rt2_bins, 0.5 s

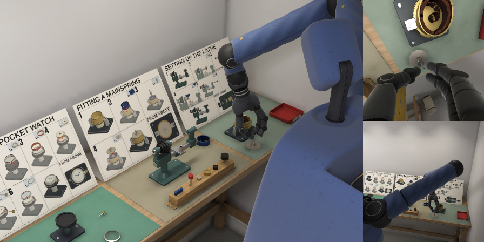R 678 -426 70, -23 -23 -95, -20 -94 28, 11, tips 0 -18 176, 15 16 178, -15 16 178. Base. Camera -581 976 1269, 66 -54 -52, -63 -77 0

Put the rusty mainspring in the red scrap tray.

0 147 122 161 129 109 132 252 128 134 126 128 123 126 128 123 126 128 128 128
